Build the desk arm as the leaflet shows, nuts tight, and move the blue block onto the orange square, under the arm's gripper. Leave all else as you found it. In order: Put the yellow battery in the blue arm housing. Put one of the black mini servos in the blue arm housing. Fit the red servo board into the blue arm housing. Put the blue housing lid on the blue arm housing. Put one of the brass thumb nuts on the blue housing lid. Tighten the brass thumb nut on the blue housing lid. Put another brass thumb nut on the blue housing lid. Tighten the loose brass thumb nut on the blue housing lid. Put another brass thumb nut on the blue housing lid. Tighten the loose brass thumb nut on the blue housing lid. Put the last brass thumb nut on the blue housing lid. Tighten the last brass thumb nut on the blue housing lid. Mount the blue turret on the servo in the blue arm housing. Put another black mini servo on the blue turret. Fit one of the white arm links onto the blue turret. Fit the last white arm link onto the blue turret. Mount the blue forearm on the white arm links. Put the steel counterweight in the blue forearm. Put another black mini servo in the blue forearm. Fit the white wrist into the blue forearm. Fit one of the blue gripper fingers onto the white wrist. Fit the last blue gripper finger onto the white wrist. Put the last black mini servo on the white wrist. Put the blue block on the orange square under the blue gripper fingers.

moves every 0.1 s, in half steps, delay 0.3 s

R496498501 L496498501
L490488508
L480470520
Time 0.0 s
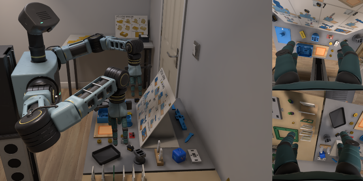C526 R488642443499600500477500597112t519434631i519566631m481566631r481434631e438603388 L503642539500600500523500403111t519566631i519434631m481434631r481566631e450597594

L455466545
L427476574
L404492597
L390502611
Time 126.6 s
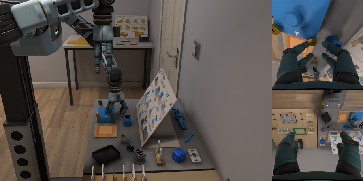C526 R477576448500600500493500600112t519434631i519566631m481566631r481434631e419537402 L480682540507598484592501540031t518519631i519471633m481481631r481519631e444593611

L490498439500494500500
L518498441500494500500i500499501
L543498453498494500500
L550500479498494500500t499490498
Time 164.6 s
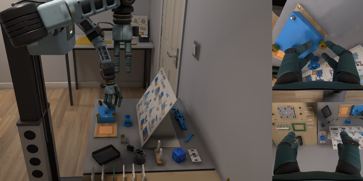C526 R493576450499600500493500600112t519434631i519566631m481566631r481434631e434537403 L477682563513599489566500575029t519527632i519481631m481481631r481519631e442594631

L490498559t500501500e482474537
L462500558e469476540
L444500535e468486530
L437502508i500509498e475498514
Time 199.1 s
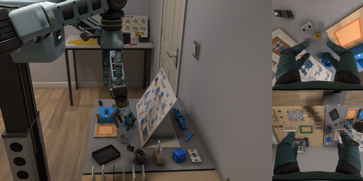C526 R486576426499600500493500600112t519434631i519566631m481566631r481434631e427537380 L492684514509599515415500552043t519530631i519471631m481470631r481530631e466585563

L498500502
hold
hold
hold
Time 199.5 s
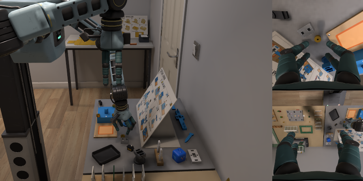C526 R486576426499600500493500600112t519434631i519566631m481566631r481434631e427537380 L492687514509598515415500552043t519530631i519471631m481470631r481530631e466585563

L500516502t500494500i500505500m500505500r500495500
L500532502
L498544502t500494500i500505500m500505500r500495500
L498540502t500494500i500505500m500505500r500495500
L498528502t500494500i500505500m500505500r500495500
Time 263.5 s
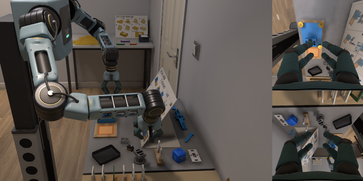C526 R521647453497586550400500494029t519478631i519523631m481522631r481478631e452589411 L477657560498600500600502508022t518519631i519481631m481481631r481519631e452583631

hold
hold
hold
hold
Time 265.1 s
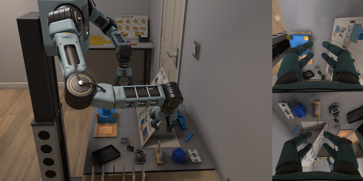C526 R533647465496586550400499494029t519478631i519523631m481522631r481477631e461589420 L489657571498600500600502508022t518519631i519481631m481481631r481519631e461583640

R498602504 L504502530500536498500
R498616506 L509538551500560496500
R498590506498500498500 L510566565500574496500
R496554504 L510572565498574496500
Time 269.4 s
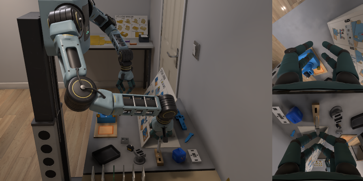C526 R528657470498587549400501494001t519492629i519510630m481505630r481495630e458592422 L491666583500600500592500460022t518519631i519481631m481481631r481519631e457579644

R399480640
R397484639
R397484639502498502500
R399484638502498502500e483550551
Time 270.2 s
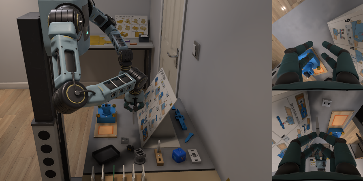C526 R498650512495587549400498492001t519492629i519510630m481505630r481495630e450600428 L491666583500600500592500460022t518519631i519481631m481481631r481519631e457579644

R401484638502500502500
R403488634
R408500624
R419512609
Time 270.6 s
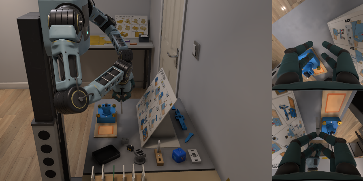C526 R485649530494587549400498492001t519492629i519510630m481505630r481495630e449607437 L491666583500600500592500460022t518519631i519481631m481481631r481519631e458579644

R443514574
hold
hold
hold
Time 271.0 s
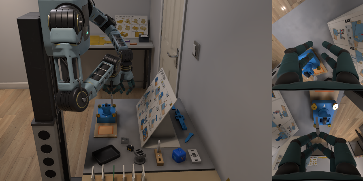C526 R471649550493587549400497492001t519492629i519510630m481505630r481495630e446613452 L491666583500600500592500460022t518519631i519481631m481481631r481519631e458579644

hold
R498500498500498500500
Rt500521488
hold
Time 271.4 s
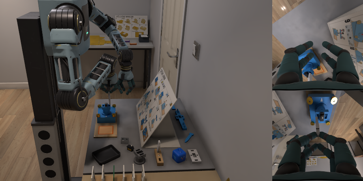C526 R469650553493587549400497492001t519492629i519510630m481505630r481495630e445614456 L491666583500600500592500460022t518519631i519481631m481481631r481519631e458579644

hold
hold
hold
R498500496
hold
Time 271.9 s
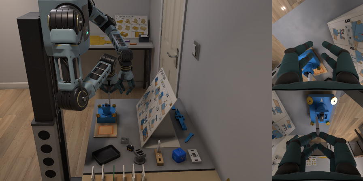C526 R469650553493587549400497491001t519492629i519510630m481505630r481495630e445614456 L491666583500600500592500460022t518519631i519481631m481481631r481519631e457579644

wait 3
R496502496500500504500
R496506494502498506500
R496510494
R496512496
R498514498
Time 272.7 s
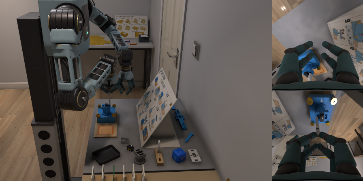C526 R469650553492587549400496491001t519492629i519510630m481505630r481495630e445614455 L491666583500600500592500460022t518519631i519481631m481481631r481519631e457579644

R498516498i500465474
R498516498
R498516498
R498514498
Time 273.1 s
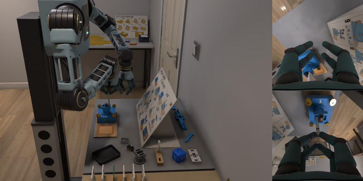C526 R469652552490586550401494490001t519492629i519510630m481505630r481495630e445614455 L491666583500600500592500460022t518519631i519481631m481481631r481519631e457579644

R498514498
R498510498
hold
hold
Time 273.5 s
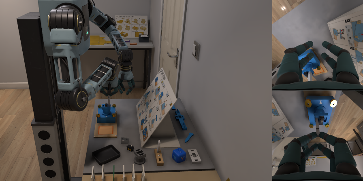C526 R469654552490586550401494490001t519492629i519510630m481505630r481495630e445614455 L491666583500600500592500460022t518519631i519481631m481481631r481519631e457579644

hold
Rt500516492i500472482m500474483r500525483
Rt500506497i500490495m500491495r500509495
Rt500499500i500501500m500501500r500499500
Rt500497500i500503500m500503500r500497500
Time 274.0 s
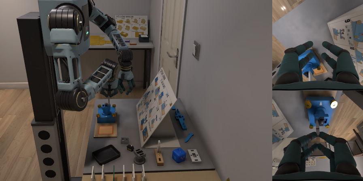C526 R469656552490586550401494490002t519492630i519510630m481505630r481495630e445614455 L491666583500600500592500460022t518519631i519481631m481481631r481519631e457579644

Rt500497500i500503500m500503500r500497500
hold
hold
Rt500499500m500505500r500495500
Rt500498501m500505501r500495501
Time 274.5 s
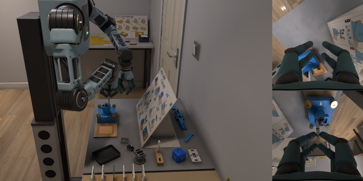C526 R469655552490586550401494490009t519489630i519513631m481508630r481491630e445614455 L491666583500600500592500460022t518519631i519481631m481481631r481519631e457579644

Rt500498501m500505501r500495501
Rt500498501i500501500
hold
hold
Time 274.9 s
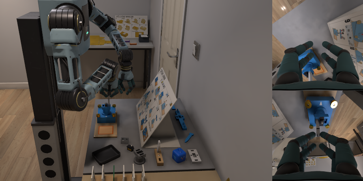C526 R469655552490586550401494490011t519487631i519514631m481513631r481487631e445614455 L491666583500600500592500460022t518519631i519481631m481481631r481519631e457579644

R505470488498500500500t500495500i500505500m500506500r500495500 L498482506500514500500
R518444475494500498500t500492500i500508500m500509500r500492500 L497468514500530500500
R546438443488500497500 L496472528500562500500
R572452415484500497500r500495500 L495490540500588500500
R593472392480500497500t500498500 L493506550500608500500
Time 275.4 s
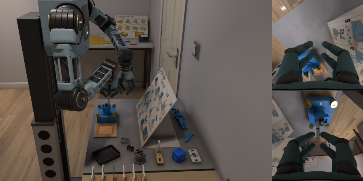C526 R469654552490586549401494490017t519483631i519517631m481516631r481484631e445614454 L491665583500600500591500458022t518519631i519481631m481481631r481519631e457578645

R602486380480500497500 L494514556500616500500
R605492375478500497500 L494516558500618500500
R607494375478502495500e539468449 L494516556500614500500
R607494375478502495500e539468452 L495512540500584498500
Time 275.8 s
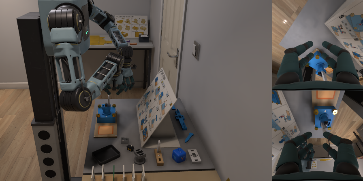C526 R480647539492590542401495491028t519478631i519522631m481523631r481478631e452611448 L490664590500600500563500422022t518519631i519481631m481481631r481519631e454573648

R607494375478502495500e537466456 L494506524500550498500
R607494375478500497500
R607494375478500497500 L498500502
R607494375478500497500
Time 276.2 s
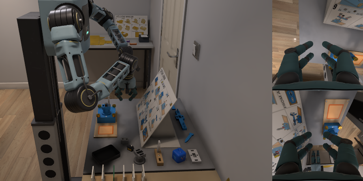C526 R494646523494594534400496492029t519477631i519523631m481523631r481477631e456608441 L490666597500600500516500401022t518519631i519481631m481481631r481519631e452570650

R607494375478502495500
R604504377476502494500
R598522382476502494500
R581560403478502495500
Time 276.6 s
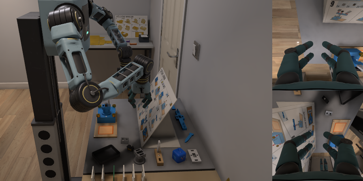C526 R513645501495598522400497492029t519477631i519523631m481523631r481477631e464600433 L490666598500600499507499400022t518519631i519481631m481481631r481519631e452570650

R559598430478502495500
R535622458478500495500
R515626481480500495500
R502594494e500524534
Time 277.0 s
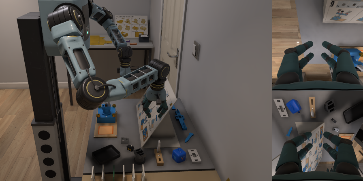C526 R527648485497599511400498493029t519477631i519523631m481523631r481477631e468597432 L489666598500600499507499400022t518519631i519481631m481481631r481519631e452570650

R498554500492500495500
hold
hold
R496502500
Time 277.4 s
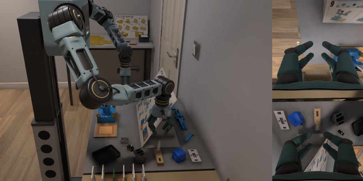C526 R532666479498600502400499494029t519477631i519523631m481523631r481477631e470599436 L490666598500600500507500400022t518519631i519481631m481481631r481519631e452570650

hold
hold
hold
hold
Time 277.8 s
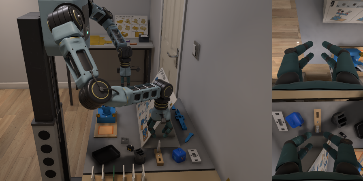C526 R532669479500600500400500494029t519477631i519523631m481523631r481477631e469600437 L489666598500600499507499400022t518519631i519481631m481481631r481519631e452570650

hold
R498500502
hold
hold
R498498500
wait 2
R498516498t500504500i500496500m500495500r500505500
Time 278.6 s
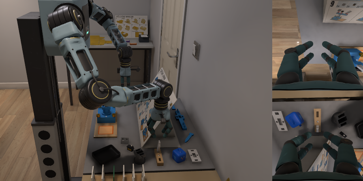C526 R532669480500600500400500494029t519477631i519523631m481523631r481477631e469601438 L489666598500600499507499400022t518519631i519481631m481481631r481519631e452570650

R498534498
R498544500500498500500t500504500i500496500m500495500r500505500
R496542500t500504500i500496500m500495500r500505500
R496528500t500504500i500496500m500495500r500505500
Rt500504500i500496500m500495500r500505500
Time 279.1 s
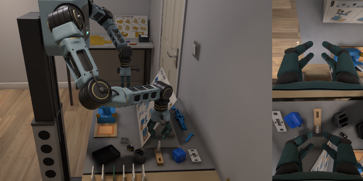C526 R532673479500600500400500494022t519481631i519519631m481519631r481482631e469601439 L489666598500600499507499400022t518519631i519481631m481481631r481519631e452570650

Rt500504500i500496500m500495500r500505500
Rt500504500i500496500m500495500r500505500
Rt500504500i500496500m500495500r500505500
Rt500504500i500496500m500495500r500505500
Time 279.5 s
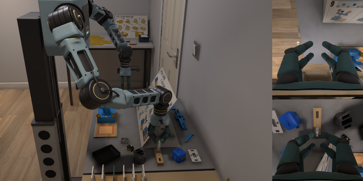C526 R531677480500600500400500493013t519486631i519515631m481513631r481487631e469602440 L489666598500600499507499400022t518519631i519481631m481481631r481519631e452570650

Rt500504500i500496500m500495500r500505500
Rt500499500i500501500m500495500r500505500
Rt500508496i500486494m500487493r500513493
Rt500518490i500473484m500475483r500525483
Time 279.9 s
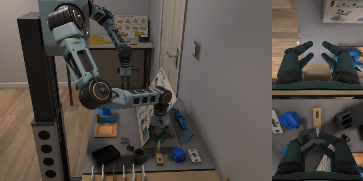C526 R531677480500600500400500493005t519490631i519512631m481508631r481493631e469602440 L489666598500600499507499400022t518519631i519481631m481481631r481519631e452570650

Rt500524485i500465475m500466473r500534473
Rt500523486i500466476m500468475
Rr500532475
Rt500522487
hold
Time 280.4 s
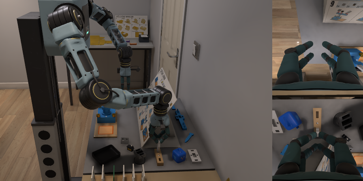C526 R531677480500600500400500493001t519492629i519509630m481505630r481495630e469602440 L489666598500600499507499400022t518519631i519481631m481481631r481519631e452570650

hold
R490462499
R480424499
R462388495
R450382495
R456410495
R470446496
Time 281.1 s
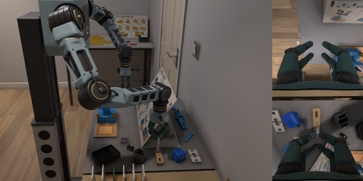C526 R529668479501600500400501493001t519492629i519509630m481505630r481495630e468600436 L490667598500600499507499400022t518519631i519481631m481481631r481519631e452570650

R486478499
hold
hold
hold
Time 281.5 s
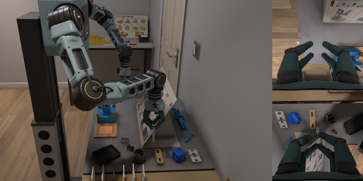C526 R524657479501600500400501493001t519492629i519509630m481505630r481495630e465597430 L489666598500600500507499400022t518519631i519481631m481481631r481519631e452570650

B499500500
B490500500
B476499500
B463499501
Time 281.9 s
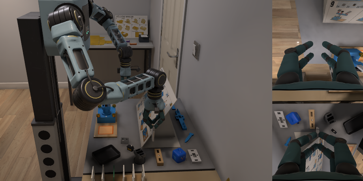C526 R524657479500600500400500493001t519492629i519509630m481505630r481495630e465597430 L489666598500600499507499400022t518519631i519481631m481481631r481519631e452570650

B461499501
B469499501
hold
hold
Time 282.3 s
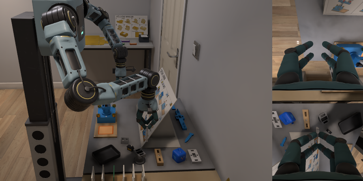C526 R511657478500600500400500493001t519492629i519509630m481505630r481495630e453597429 L477666597500600500507499400022t518519631i519481631m481481631r481519631e439569650

hold
hold
hold
hold
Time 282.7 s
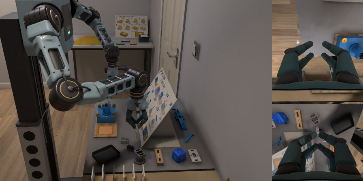C526 R508657478500600500400500493001t519492629i519509630m481505630r481495630e450597429 L474667597500600499507499400022t518519631i519481631m481481631r481519631e436570649

hold
hold
hold
hold
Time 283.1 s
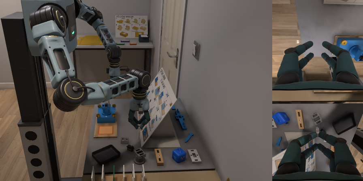C526 R507656478500600500400500493001t519492629i519509630m481505630r481495630e449597428 L472666597501600500507500400022t518519631i519481631m481481631r481519631e435569649

hold
hold
R490496503
R472494528
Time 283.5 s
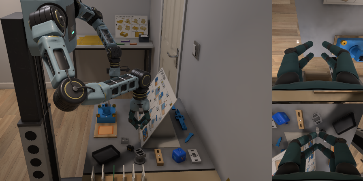C526 R509657478500600500400500493001t519492629i519509630m481505630r481495630e450597429 L474667597500600499507499400022t518519631i519481631m481481631r481519631e436570649

R448490561
R419486593500500502500
R400482613e496528536
R389478625e509522539
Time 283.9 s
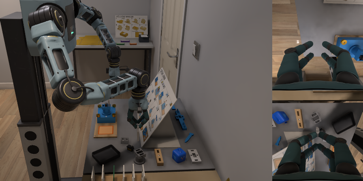C526 R505656481500600500400500493001t519492629i519509630m481505630r481495630e449598429 L473666597500600500507500400022t518519631i519481631m481481631r481519631e436570649

R383478630e533510540
R383478632502500504500e555500546
R383480630e570494557
R383480628t500521488i500466475e579492574
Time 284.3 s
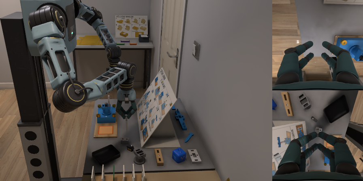C526 R490653500500600500400500493001t519492629i519509630m481505630r481495630e450602435 L473666597500600500507499400022t518519631i519481631m481481631r481519631e436570649

R381480628e582488592
R381480628500500504500e583484610
R383482628e573482629
R395486633500500504500e550486644
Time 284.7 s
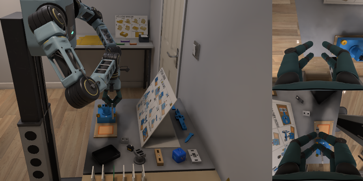C526 R474651518499600500400499493001t519492629i519509630m481505630r481495630e458601442 L473667597500600500507500400022t518519631i519481631m481481631r481519631e436570649

R419494635e522494648
R474512618
R528528594502500502500
R544528557
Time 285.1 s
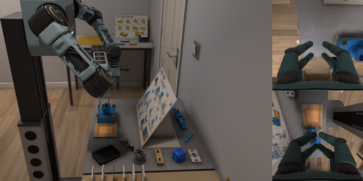C526 R455648541497600499400497493001t519492629i519509630m481505630r481495630e470599466 L473666597500600499507499400022t518519631i519481631m481481631r481519631e436570649

R536518527 L500498496
hold
R506500500502500500500
hold
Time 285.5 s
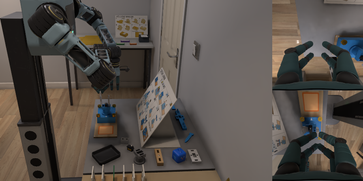C526 R459652553496600499400496493001t519492629i519509630m481505630r481495630e470598477 L473667597500600499507499400022t518519631i519481631m481481631r481519631e436570649

hold
hold
hold
hold
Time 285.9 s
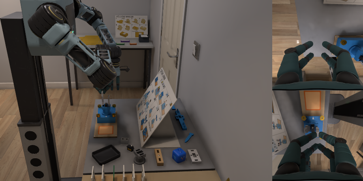C526 R460652553496600500400496493001t519492629i519509630m481505630r481495630e470598477 L473666597500600499507499400022t518519631i519481631m481481631r481519631e436570649

hold
hold
hold
hold
R498500496
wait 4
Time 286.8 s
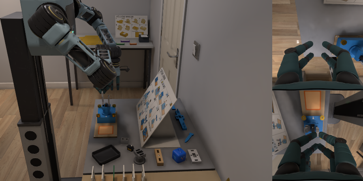C526 R460652553496600500400496493001t519492629i519509630m481505630r481495630e470598477 L473666597500600499507499400022t518519631i519481631m481481631r481519631e436570649

R498500498
R498504496
R498508496
R498512496
R498514496
R498514498
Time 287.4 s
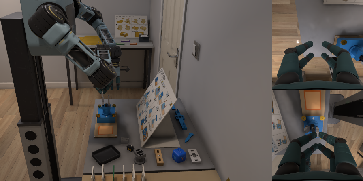C526 R460653553496600500400496493001t519492629i519509630m481505630r481495630e470598477 L473666597500600499507499400022t518519631i519481631m481481631r481519631e436570649

R498514498
R498500498
hold
R498498498
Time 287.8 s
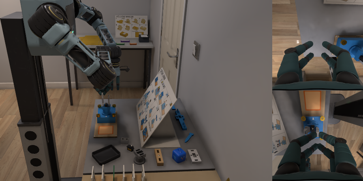C526 R460654553496600500400496493001t519492629i519509630m481505630r481495630e470598477 L473666597500600499507499400022t518519631i519481631m481481631r481519631e436569649

hold
hold
hold
R496492498
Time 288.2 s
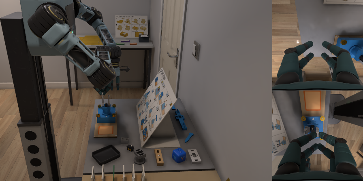C526 R460654553496600500400496493001t519492629i519509630m481505630r481495630e470598477 L474667597500600499507499400022t518519631i519481631m481481631r481519631e436570649

R498486498
R498486498
hold
hold
hold
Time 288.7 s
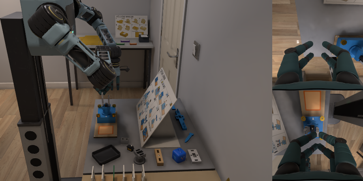C526 R460653553496600500400496493001t519492629i519509630m481505630r481495630e470598477 L473666597500600499507499400022t518519631i519481631m481481631r481519631e436570649

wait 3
R498500498
R500504498500500498500
R500508498
R500510498
R500512498
